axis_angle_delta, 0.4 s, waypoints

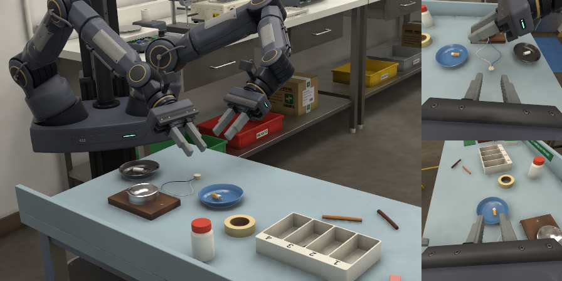R 672 197 103, 71 41 -58, 50 -87 0, 28. L 568 282 96, 42 -72 -56, -86 -50 0, 34. Camera 2027 35 627, -93 14 -35, 16 98 -5

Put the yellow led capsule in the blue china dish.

done
